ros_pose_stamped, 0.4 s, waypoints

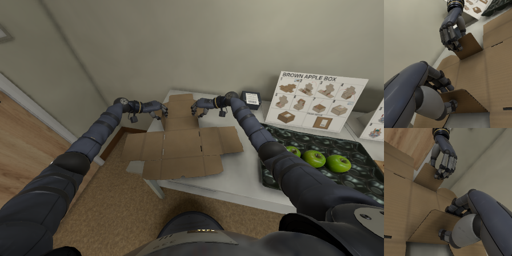R 668 -99 75, 15 34 -93, 36 85 37, 18, tips 14 29 125, 21 62 125, 4 62 125, -12 62 122, -28 65 109. L 672 97 76, 13 -35 -93, -33 87 -37, 17, tips 15 -31 124, 21 -62 125, 4 -63 126, -12 -63 122, -28 -65 109. Camera 126 -9 608, 64 -7 -77, -12 -99 0
right_pose: {position: {x: 0.6677, y: -0.0988, z: 0.0749}, orientation: {x: 0.197, y: 0.962, z: 0.187, w: 0.037}}
right_gripper: {position: 0.0183}
right_thumb: {thumb_x: 0.0140, thumb_y: 0.0290, thumb_z: 0.1248}
right_index: {index_x: 0.0210, index_y: 0.0622, index_z: 0.1250}
right_middle: {middle_x: 0.0040, middle_y: 0.0624, middle_z: 0.1250}
right_ring: {ring_x: -0.0125, ring_y: 0.0624, ring_z: 0.1218}
right_little: {little_x: -0.0278, little_y: 0.0648, little_z: 0.1092}
left_pose: {position: {x: 0.6722, y: 0.0968, z: 0.0760}, orientation: {x: -0.178, y: 0.965, z: -0.188, w: 0.033}}
left_gripper: {position: 0.0166}
left_thumb: {thumb_x: 0.0148, thumb_y: -0.0306, thumb_z: 0.1241}
left_index: {index_x: 0.0209, index_y: -0.0619, index_z: 0.1255}
left_middle: {middle_x: 0.0041, middle_y: -0.0626, middle_z: 0.1256}
left_ring: {ring_x: -0.0124, ring_y: -0.0629, ring_z: 0.1217}
left_little: {little_x: -0.0276, little_y: -0.0649, little_z: 0.1093}

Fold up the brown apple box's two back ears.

right_pose: {position: {x: 0.6691, y: -0.0450, z: 0.0427}, orientation: {x: 0.197, y: 0.962, z: 0.186, w: 0.039}}
right_gripper: {position: 0.0081}
right_thumb: {thumb_x: 0.0166, thumb_y: 0.0339, thumb_z: 0.1231}
right_middle: {middle_x: 0.0041, middle_y: 0.0618, middle_z: 0.1244}
right_little: {little_x: -0.0277, little_y: 0.0650, little_z: 0.1093}
left_pose: {position: {x: 0.6713, y: 0.0435, z: 0.0428}, orientation: {x: -0.178, y: 0.965, z: -0.189, w: 0.033}}
left_gripper: {position: 0.0155}
left_thumb: {thumb_x: 0.0161, thumb_y: -0.0329, thumb_z: 0.1247}
left_index: {index_x: 0.0209, index_y: -0.0628, index_z: 0.1256}
left_middle: {middle_x: 0.0041, middle_y: -0.0628, middle_z: 0.1256}
left_ring: {ring_x: -0.0124, ring_y: -0.0615, ring_z: 0.1214}
